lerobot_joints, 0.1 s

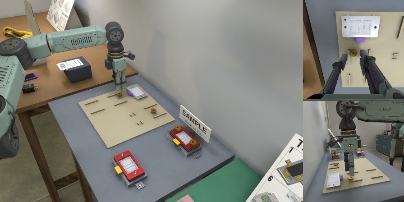R joints -59 101 85 90 78 95 -17, 760 120 62, 0 0 -100, -26 -97 0, 37. Torso joints 579. Base. Camera 165 -621 673, 59 54 -59, 68 -73 1
{"j1.pos": -58.7, "j2.pos": 101.3, "j3.pos": 85.1, "j4.pos": 90.0, "j5.pos": 78.4, "j6.pos": 94.9, "j7.pos": -17.3, "grip.pos": 30, "t1.pos": 579.5, "forward.pos": 0.0, "left.pos": 0.0, "turn_left.pos": 0.0}

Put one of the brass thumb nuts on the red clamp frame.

{"j1.pos": -58.8, "j2.pos": 101.1, "j3.pos": 85.4, "j4.pos": 90.5, "j5.pos": 78.9, "j6.pos": 94.4, "j7.pos": -17.5, "grip.pos": 30, "t1.pos": 579.5, "forward.pos": 0.0, "left.pos": 0.0, "turn_left.pos": 0.0}
